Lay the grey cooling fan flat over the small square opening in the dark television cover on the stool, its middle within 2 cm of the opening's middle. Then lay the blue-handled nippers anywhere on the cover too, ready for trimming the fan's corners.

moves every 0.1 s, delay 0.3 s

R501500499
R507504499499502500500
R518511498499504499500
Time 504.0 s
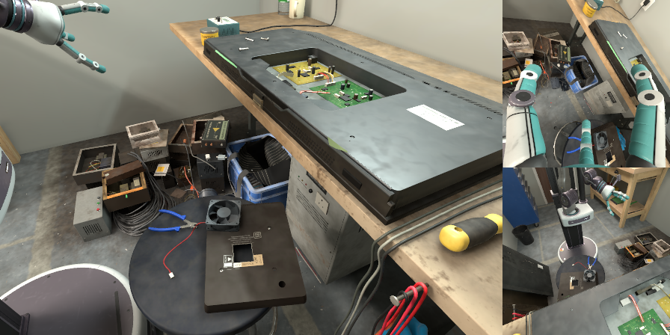C539 R414541409540549578590494458119t500431623i559534623m441534623e372475327

R529518497498506498500
R537523495496508498500
R542526492496509498500
R544528489496509498500
R544529487495509498500
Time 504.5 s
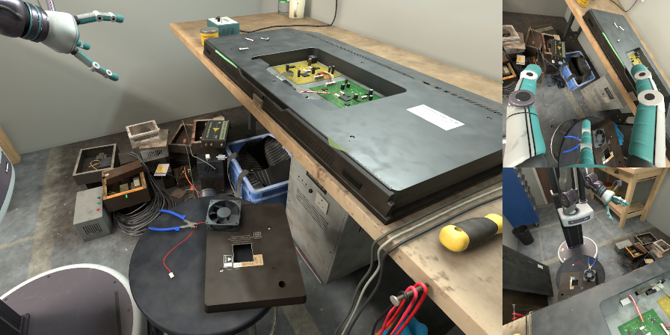C539 R424548409546551572587491451119t500431623i559534623m441534623e378476335

R543529484495509498500
R542529480495509498500
R540530476494508498500
R537530472494508499500
R534529468494508499500
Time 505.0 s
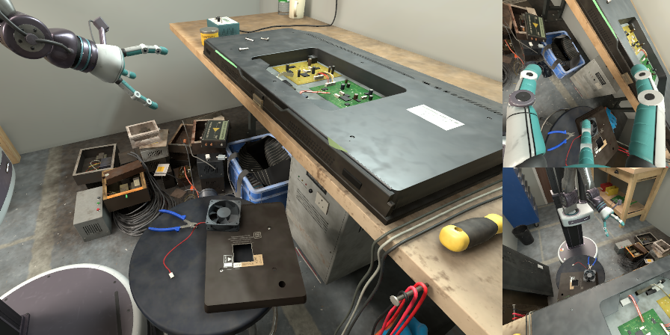C539 R446563402558555560578484439119t500431623i559534623m441534623e393482348

R530527463494508499500
R525526458494509499500
R521526456494509500500
R519527456494509500500
R518529458495508500500
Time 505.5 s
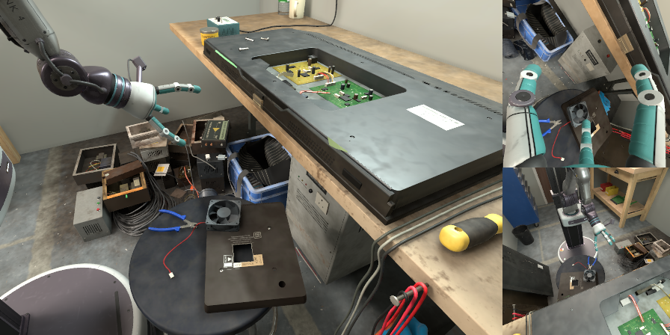C539 R462578386567560544568475431119t500431623i559534623m441534623e409491350

R519532462495508500500
R519533470496506501500
R517533479497505501500
R514529487498503500500
R511523493
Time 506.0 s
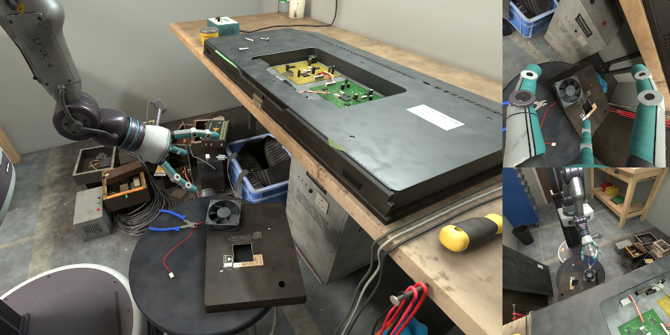C539 R471593368571563530559470425119t500431623i559534623m441534623e421499347

R507515497
R503506498
hold
R500499499
R500500499
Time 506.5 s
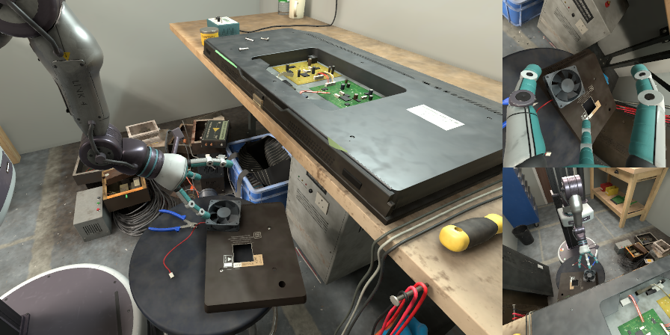C539 R477606364572564526556468424119t500431623i559534623m441534623e431512347

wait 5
R500499499
hold
hold
R500501499
R505509499500501500500
R512518499
R516526501
R516530502
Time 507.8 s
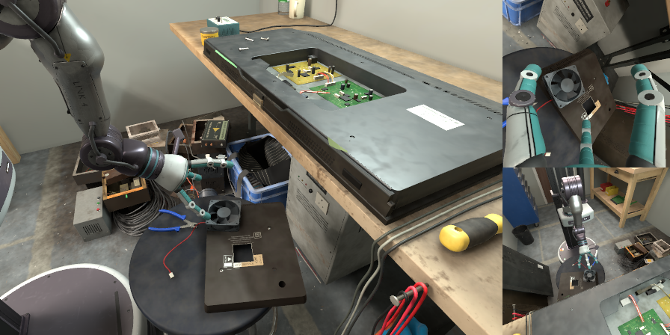C539 R477606363572564526556468424119t500431623i559534623m441534623e431512346

R514528503
R511524503
R508517502
R505511501
R502506500
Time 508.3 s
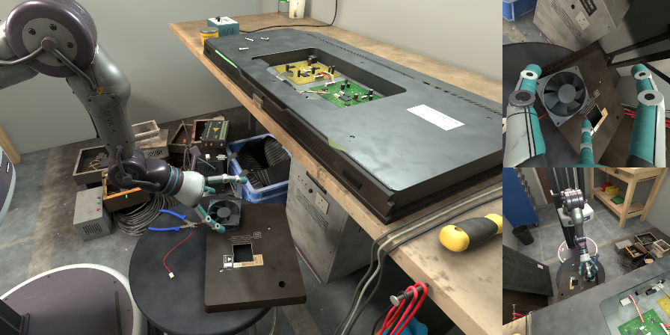C539 R485619364572565525555468423119t500431623i559534623m441534623e437526348

hold
hold
hold
hold
Rt500511500i490494500m510494500
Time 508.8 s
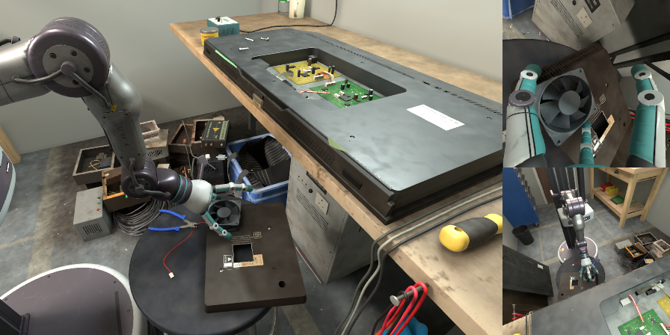C539 R487625365572565525555468423119t500431623i559534623m441534623e439532348

Rt500512500
Rt500511499i491495499m509495499
Rt500507499i491495499m508495499
Rt500506500i490494500m509495500
Rt500495500i499499500m501499500
Rt500500502i496498501m507496501
Rt500507502i491495501m513492501
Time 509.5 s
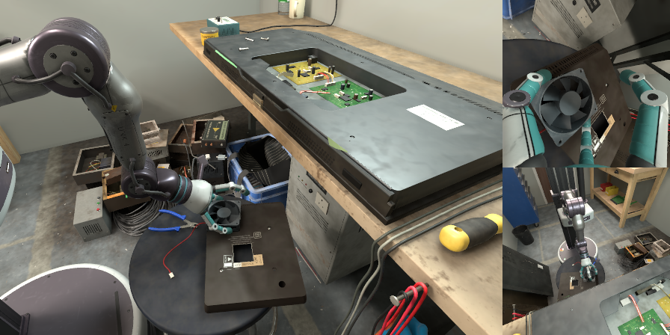C539 R487625365572565525555468423095t500444623i546526623m452528623e439532348

Rt500513502i486492500m515491501
hold
Rt500518500i488493498m519488499
Ri493496498m520487499
Rt500515500m520487499
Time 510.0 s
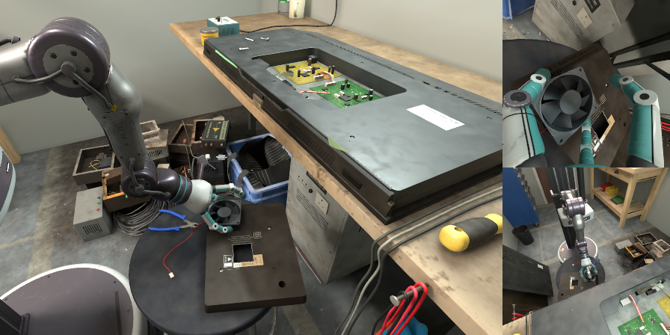C539 R487625365572564525555468423084t500443624i532518624m454527623e439532348

Rm521487498
hold
R501496498500500500500
R502490496500501500500m520487498
R505486489500503500500m520487498
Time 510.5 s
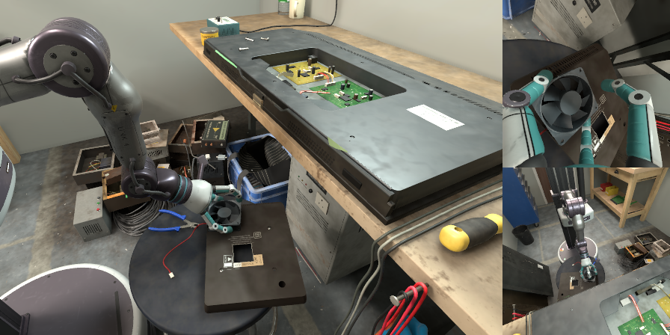C539 R487625365572564525555468423078t500445623i525515622m454527623e439532348

R509486480500505500500m520487498
R512489471500507500500m520487498
R516494464500509500500m520486498
R517499463500509500500m520486498
R515503466500508500500m520486498
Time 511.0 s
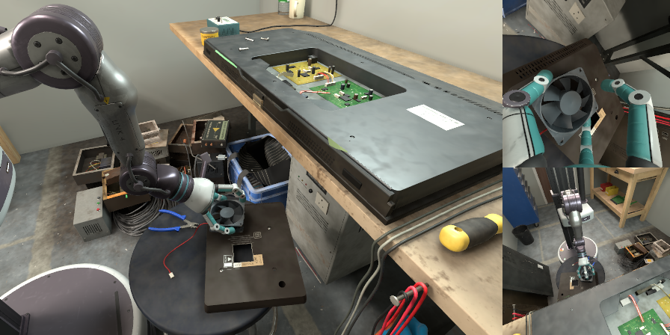C539 R490619359573565521551468421078t500445623i525515622m454527623e439527345

R512507471500507500500m520486499
R509510478500505500500m520486499
R505511486500503499500m520486499
R502510492m520486499
R500507496500501500500m520486499
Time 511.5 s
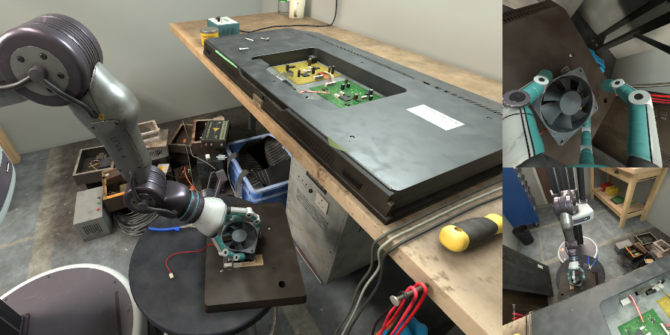C539 R498621343575565511540468414078t500445623i525515622m454527623e441528335

Rm520486499
Rm520486499
Rm520486498
Rm520486498
Rm520486499
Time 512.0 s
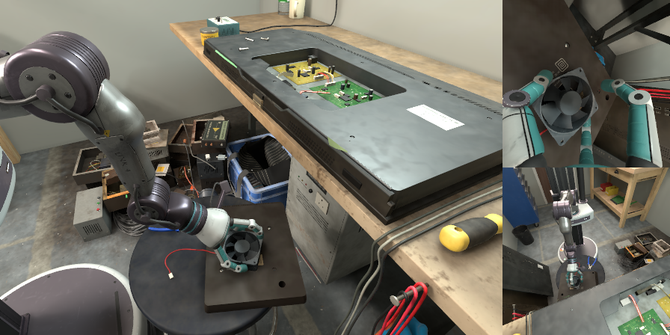C539 R499625340576565509538468413078t500445623i525515622m454527623e443533333

Rm520485499
Rm520485499
Rm520485499
Rt500512501i502501501m518486500
Rt500505502i510506503m511492502
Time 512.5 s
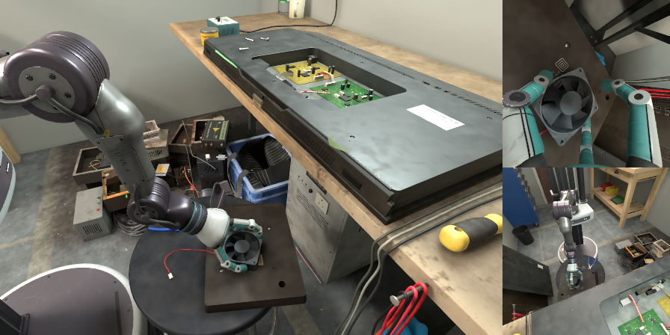C539 R499625340576565509538468413078t500446623i525515622m454527623e443533333

Rt500495502i522513504m499500503
Rt500491501i526515502m491505501
Rt500489499i524514498m488507499
Rt500492499i516509497
Rt500495499
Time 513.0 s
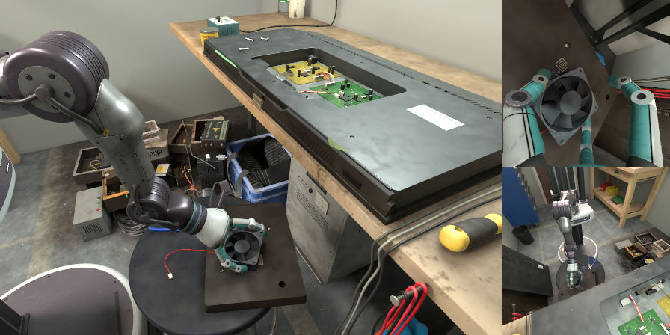C539 R499624340576565509538468413093t500442624i539523626m452528625e443533333

Rm496502499
Rt500499500
R500500500m497502499
R499499500t500505500i495497500m503498499
R494490500t500512500i490494500m509495500
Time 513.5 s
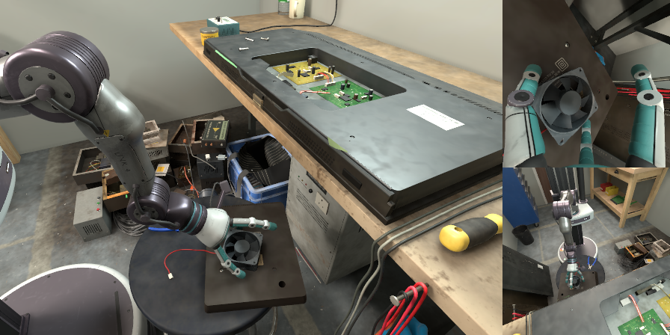C539 R499625340576565509538468413119t500431623i560534623m442534624e443533333

R487480501501501502500t500512500m509495500
R477474504503502506500t500509499i491495499m509495499
R468474507505503509500t500506499i491495499m509495499
R463480510506504513500t500505500i490495500m509495500
R461488512506504515500t500505500i490494498m511494498
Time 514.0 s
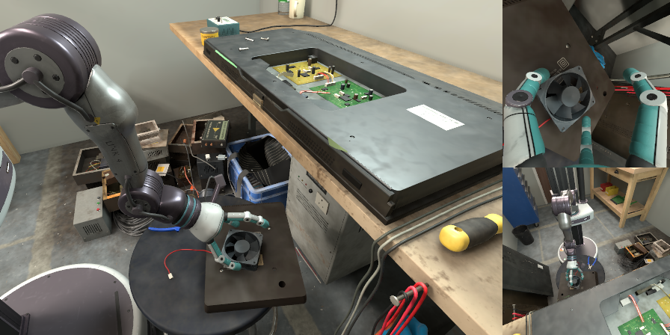C539 R495619340574566509538470413101t500443624i550529624m450529624e441528333

R462495514505505517500t500506500i489494495m511494495
R464500515505505517500t500508500i489494491m511494492
R465503515504506517500t500508498i489494490m511494490
R466506516503506518500t500508496i490494493m510494493
R467509515502506518500t500508494i491495497m509495496
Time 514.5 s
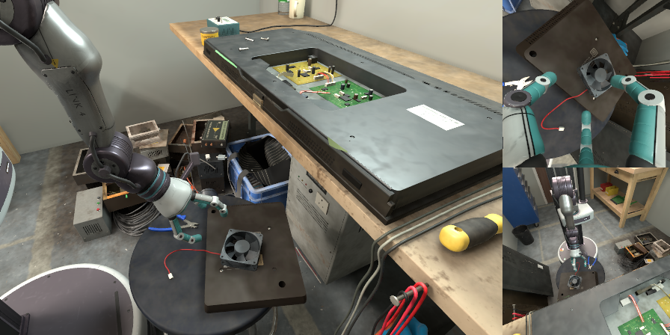C539 R473613347554583512536490407068t500453623i532519618m468519619e432510338

R469512515501506517500t500511491i497499498m502499498
R472515514499507517500t500512492i497498499m503498499
R475518512498508517500t500510494
R479522510497508516500t500507498
R483524509497508514500t500497502i498499499m502499499
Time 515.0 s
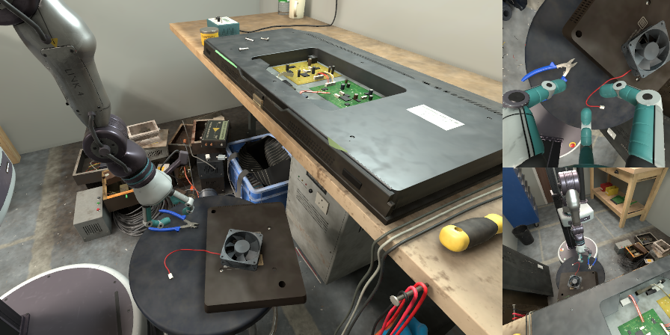C539 R456619355528596510526502403042t500469614i522513611m477513611e430509345

R489524506497507511500t500497502i494497498m505497498
R493522503497507509500t500503499i500500501m501500500
R496519501497506507500t500505498i501501501
R498514500498504505500m498501501
R500508500
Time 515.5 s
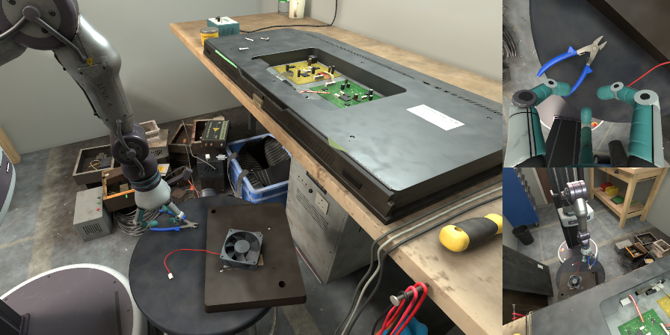C539 R448631359505600502511501401033t500472613i518510610m482511610e433519352

R500503500500501501500
hold
hold
hold
R500501499
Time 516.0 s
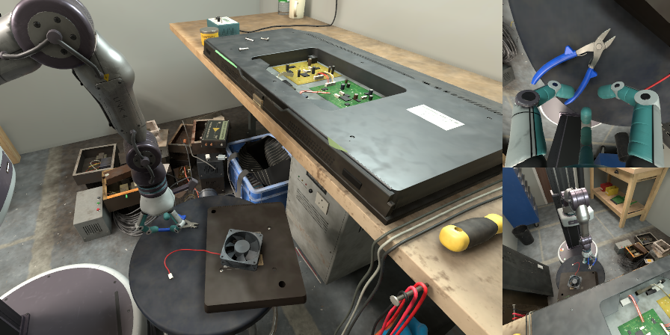C539 R448636359500600500507500400033t500476611i520512611m480511611e434524353

R499503499
R498504499
R498505500
R498505500500501500500
R498505499
R499505499
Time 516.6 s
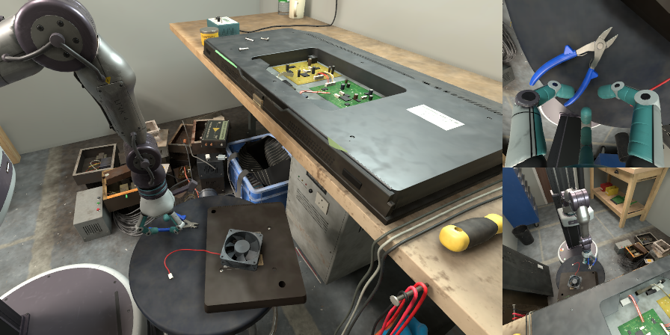C539 R447637359500600500507500400033t500476611i520512611m480512611e435525353

R500505499
R500505500
R500505500
R500505499
R500505499
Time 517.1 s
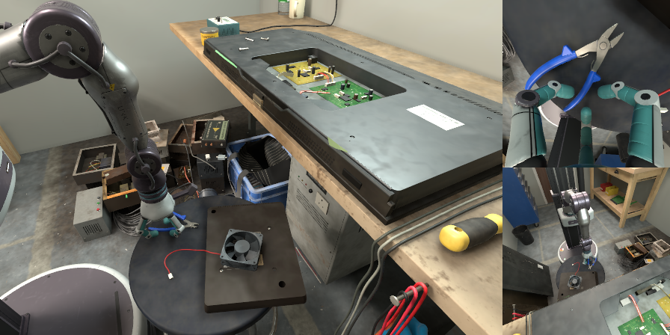C539 R447640359500600500506500400033t500476611i520512611m480512611e436528354

R500504499
R500499499
hold
hold
hold
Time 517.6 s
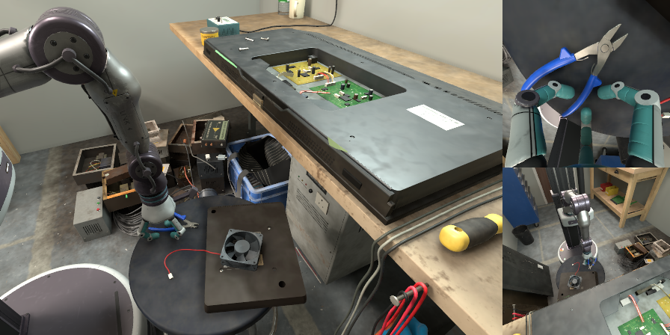C539 R447642359500600500506500400033t500476611i520512611m480512611e436529354

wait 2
Rt500505500i496498500m504498500
hold
R499500500i496498500m504498500
Rt500503500i496498500m504498500
Ri496498500m504498500
Rt500503500i496498500m504498500
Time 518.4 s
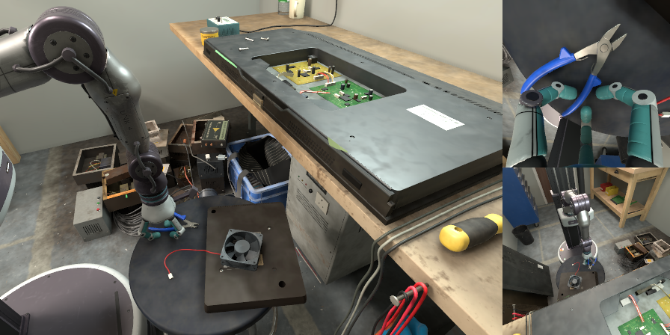C539 R447642359500600500506500400026t500481611i517510611m483510611e436529354

Rt500503500i496498500m504498500
Rt500504500i496498500m504498500
Rt500504500i496498500m504498500
Rt500504500i496498500m504498500
Rt500498500i496498500m499500500
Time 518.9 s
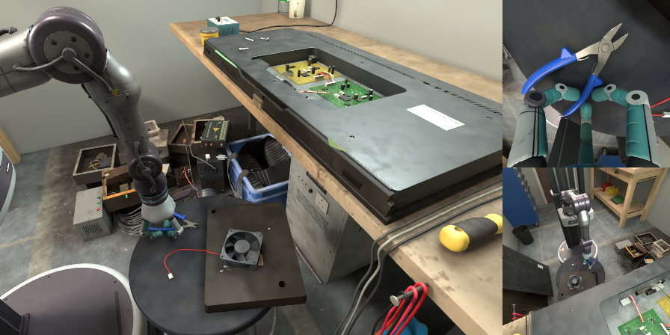C539 R447642359500600500506500400016t500484611i512507611m488507611e436529354

R500500499t500501499i498499498m503499498
Rt500504497i495497496m506496495
Rt500508495i493496494m509495493
hold
Rt500508496m506496496
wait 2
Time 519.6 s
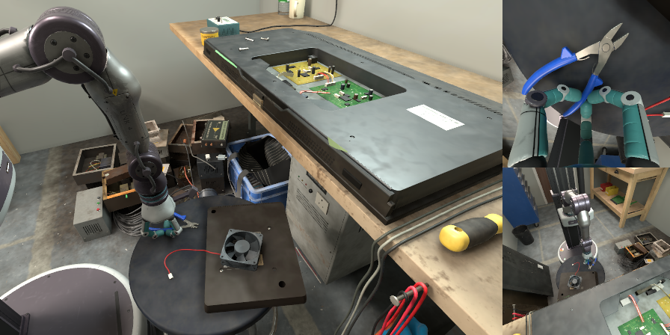C539 R447642359500600500506500400007t500486611i507504609m492504609e436529354

R500498499i495496496m505496496
R500492499
R500485499i495496496m505496496
R501476499t500508495i495496496m505496497
R505470499500499500500i495496496m504496497
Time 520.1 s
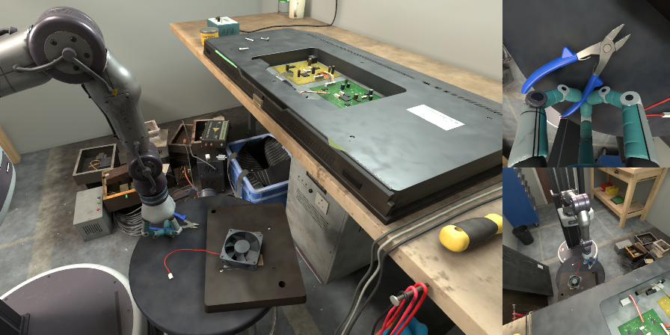C539 R447642359500600500506500400007t500486611i507504609m493504609e436529354

R521476499500495500500i496496496m504495497
R539486499500490500500i496495496m504495497
R548494499500488500500i496495496m504495497
R548499499500487500500i496495496m504495497
R544503499501488499500i496495496m503495496
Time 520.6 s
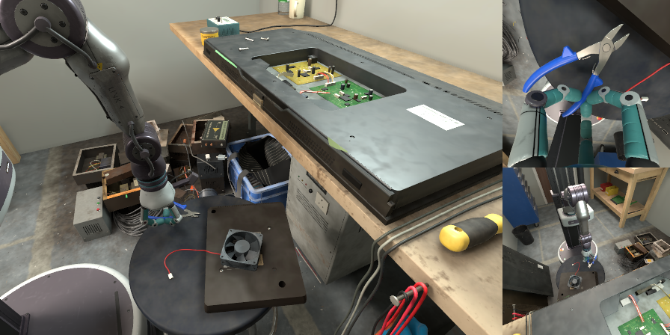C539 R453630359500600500511500401006t500486611i507504610m493504610e434520350

R538505498501489499500i496495496m503495496
R529509499500491499500i496495496m503495496
R521512499500494499500i497495497m503495497
R512512499500497499500i497495496m503495497
R506510499500498499500i497495496m503495497
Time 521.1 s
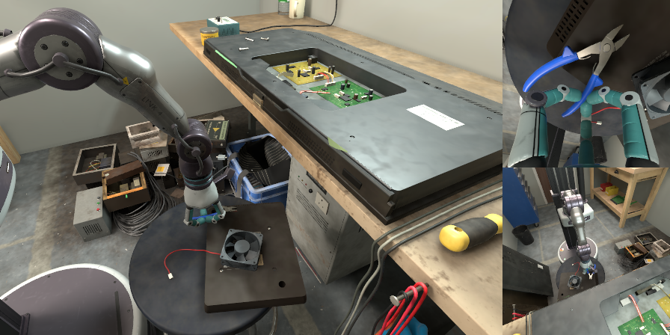C539 R474630358500600500531500405006t500486611i507504610m493504610e439530347

R502505500t500509494i497494496m503495497
R500501500i497494497m502495497
Ri497494497m502495497
Ri497494497m502494497
Rt500506496i498496498m502496498
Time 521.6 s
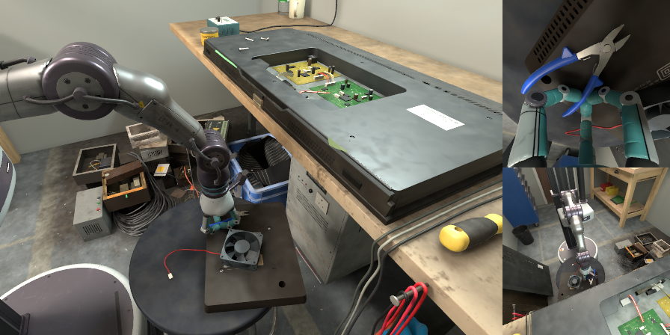C539 R481635358500600500537500407006t500487611i507504610m493504610e441539346

Rt500502499i499499499m501499499
Rt500499500i501501500m499501500
Rt500497500i503502500m497502500
Rt500495500i505503500m496503500
Rt500492501i511506501m490506501
Rt500491501
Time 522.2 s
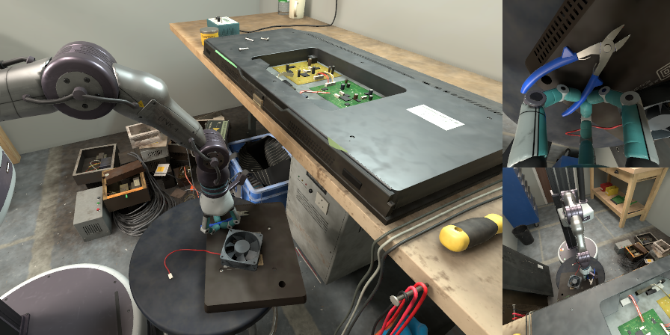C539 R481635358500600500537500407008t500485611i507504610m492504610e441539346

Ri506503501
Rt500495501
Rm499500500
hold
Rt500499501
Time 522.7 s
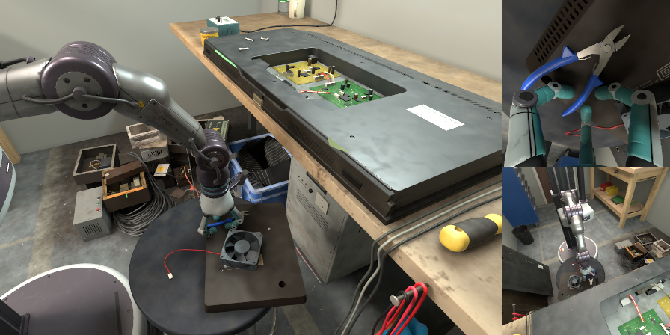C539 R481635358500600500537500407030t500476611i517510611m482510611e441539346

Rt500503500i498499500m502499500
Rt500507498i495497497m505497497
Rt500509497i492495495m508495495
R500498499t500507498i492496496m508496496
R499489499501500498500t500495507i504502507m496502507
R498478499501500496500t500472516i529517518m471517518
R497469499503500492500t500452514i543525516m457525516
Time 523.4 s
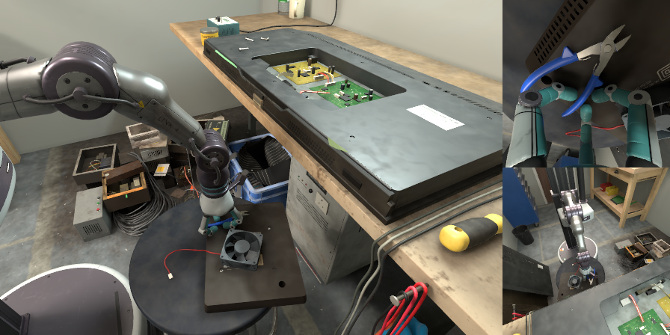C539 R481635358500600500537500407014t500483609i511506607m489506607e441539346

R495464498504500487500i541524507m459524507
R494466497505500484500t500474499i526515499
R493470497505500484500
R493474497505500484500
R493476497506500483500
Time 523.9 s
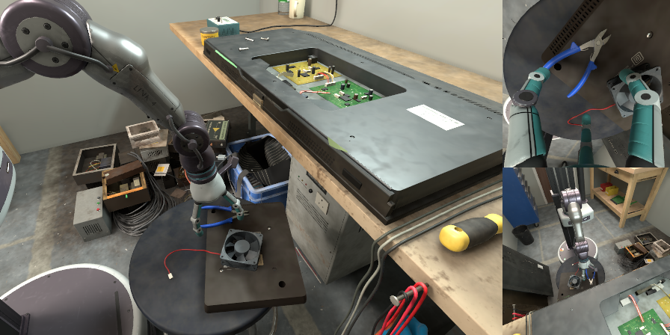C539 R479620358519598506537498407115t500436625i555532625m444532625e436519344

R493478497506500482500
R493479497506500483500
R494481497505500483500
R494483497505500483500
R495485498505500485500
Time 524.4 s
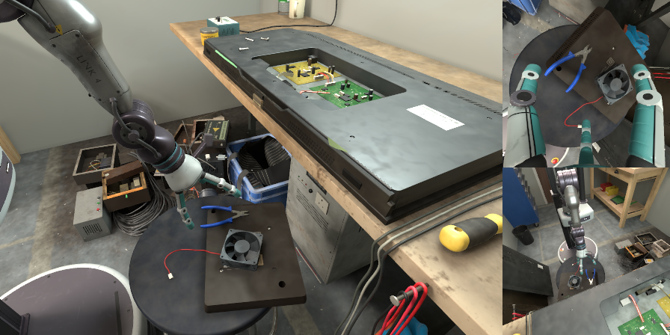C539 R476607357549586515536496407119t500431623i559534624m441534624e428505342

R495487498504500487500
R496490498504500489500
R497492498503500492500
R499496499502500496500
R500498499501500498500
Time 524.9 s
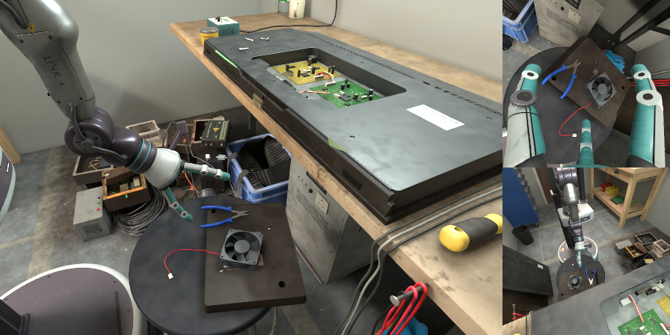C539 R474599356569569521534494406119t500431623i559534624m441534624e427503342

hold
hold
hold
hold
hold
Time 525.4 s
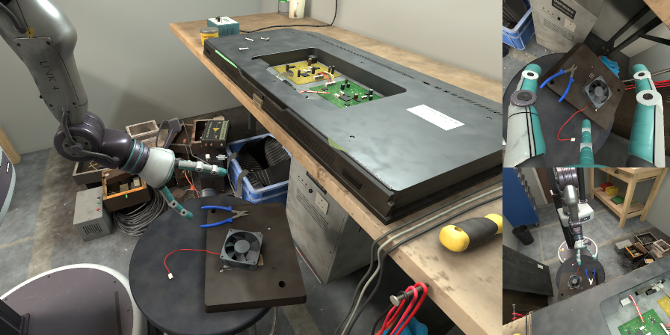C539 R474598356572566522534494406119t500431623i559534624m441534624e427504342

hold
hold
hold
hold
hold
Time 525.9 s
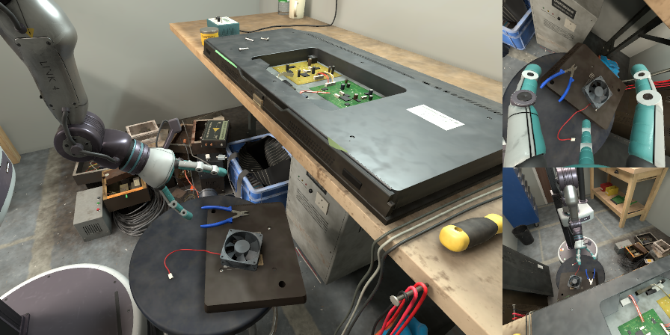C539 R474598356572566522534494406119t500431623i559534624m441534624e427504342

done
